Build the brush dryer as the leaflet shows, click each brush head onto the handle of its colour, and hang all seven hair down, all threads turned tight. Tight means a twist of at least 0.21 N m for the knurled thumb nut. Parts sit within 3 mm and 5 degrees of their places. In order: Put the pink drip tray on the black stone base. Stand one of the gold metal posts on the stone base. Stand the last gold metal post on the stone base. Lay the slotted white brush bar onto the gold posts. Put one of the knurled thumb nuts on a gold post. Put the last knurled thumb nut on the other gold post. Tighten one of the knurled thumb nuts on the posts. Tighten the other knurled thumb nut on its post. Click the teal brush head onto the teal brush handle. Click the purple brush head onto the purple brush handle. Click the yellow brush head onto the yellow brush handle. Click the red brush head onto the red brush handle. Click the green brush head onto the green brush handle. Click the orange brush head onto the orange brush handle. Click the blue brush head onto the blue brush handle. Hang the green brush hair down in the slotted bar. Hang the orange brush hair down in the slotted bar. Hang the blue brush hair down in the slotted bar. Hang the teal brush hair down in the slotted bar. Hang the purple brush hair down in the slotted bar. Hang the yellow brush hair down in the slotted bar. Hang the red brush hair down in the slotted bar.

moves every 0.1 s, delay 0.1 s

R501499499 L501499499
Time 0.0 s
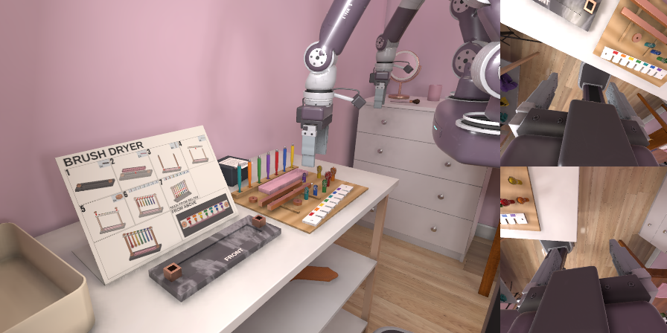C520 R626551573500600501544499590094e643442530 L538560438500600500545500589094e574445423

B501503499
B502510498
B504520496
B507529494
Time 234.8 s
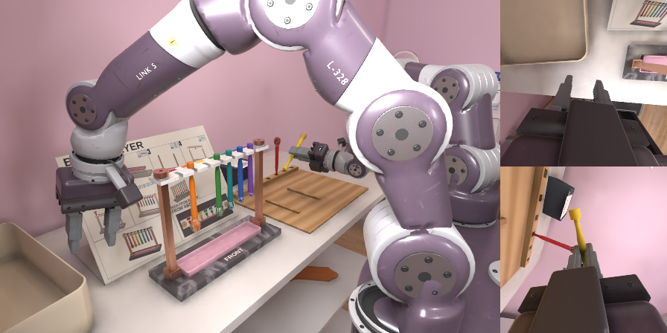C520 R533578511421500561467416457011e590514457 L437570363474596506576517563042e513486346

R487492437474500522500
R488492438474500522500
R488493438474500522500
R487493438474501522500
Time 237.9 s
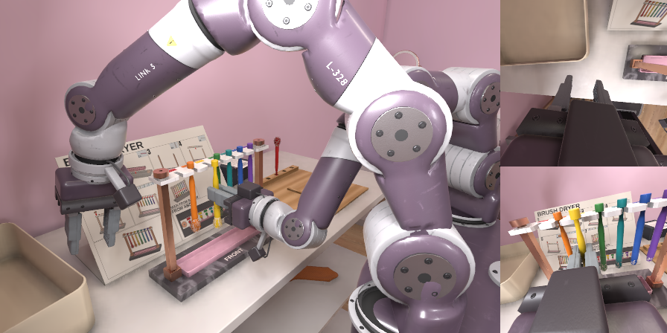C520 R479569413425499566566501575011e561515389 L436570363474596507576516563042e513486346

hold
R497499505
R492498510499500501500
R491499511
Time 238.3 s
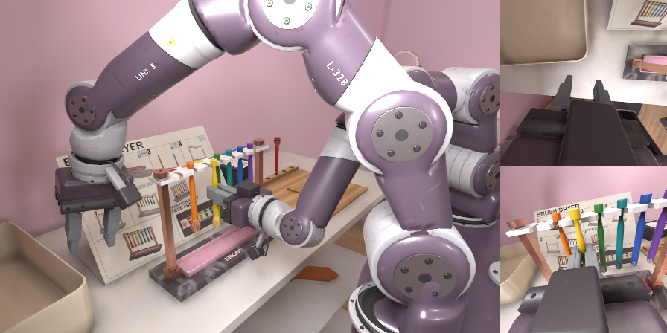C520 R477569415425499566566501575011e561515390 L437570363474596507576516563042e513486346

R491499509
R491499509
R492499509
R496502505
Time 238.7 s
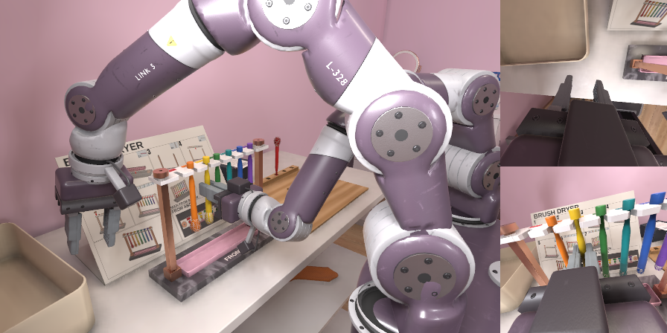C520 R473569419425499566566502575011e558516392 L436570363474596507576516563042e513486346

R500504501
hold
hold
R502501500500500500515
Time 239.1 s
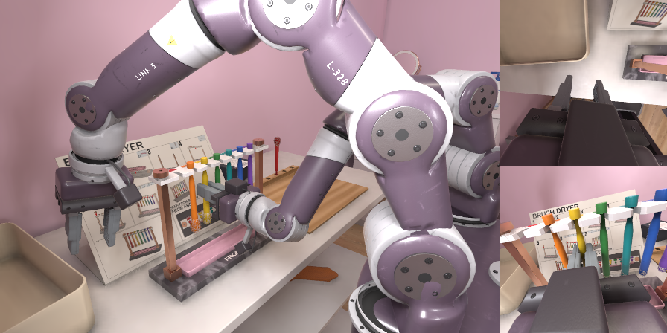C520 R472570419425498566566502575011e557517393 L437570363474596507576516563042e513486346

hold
hold
hold
R505499497
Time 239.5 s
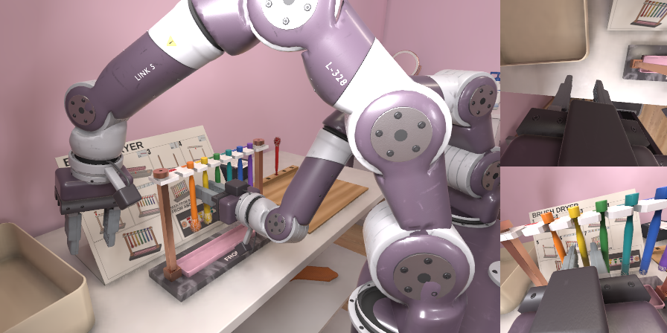C520 R472570420425498566566502575026e557518393 L436570363474596507576516563042e513486346

R511499492
R520499488502500498500
R530500488505499496500
R536501502512499490500
